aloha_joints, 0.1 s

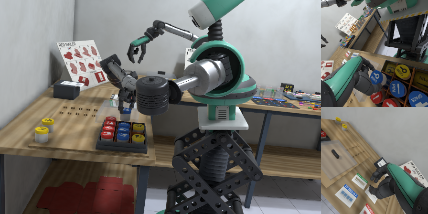R joints 83 101 -57 125 101 -65 2, 417 -341 1044, 1 0 -100, 91 41 1, 16, tips 15 31 124, 24 62 125, 6 62 125, -10 40 66, -22 39 59. L joints 77 52 -72 114 110 -76 -61, 374 81 904, 0 -1 -100, 47 88 -1, 25, tips 15 -18 124, 15 -73 125, 6 -45 62, -10 -43 56, -22 -42 51. Torso joints 221. Camera 169 1317 1298, 5 -96 -28, -99 -9 13
[1.338, 0.910, -1.251, 1.995, 1.922, -1.333, -1.068, 0.26, 0.015, -0.018, 0.124, 0.015, -0.073, 0.125, 0.006, -0.045, 0.062, -0.010, -0.043, 0.056, -0.022, -0.042, 0.051, 1.452, 1.768, -1.001, 2.186, 1.767, -1.130, 0.032, 0.17, 0.015, 0.031, 0.124, 0.024, 0.062, 0.125, 0.006, 0.062, 0.125, -0.010, 0.040, 0.066, -0.022, 0.039, 0.059, 0.221]

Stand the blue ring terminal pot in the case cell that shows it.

[1.298, 0.907, -1.272, 1.981, 1.886, -1.303, -1.100, 0.11, 0.016, -0.030, 0.122, 0.016, -0.061, 0.123, 0.006, -0.045, 0.062, -0.011, -0.044, 0.055, -0.021, -0.041, 0.051, 1.452, 1.768, -1.001, 2.186, 1.767, -1.130, 0.032, 0.17, 0.015, 0.032, 0.124, 0.024, 0.062, 0.125, 0.006, 0.061, 0.125, -0.010, 0.040, 0.066, -0.021, 0.039, 0.059, 0.221]
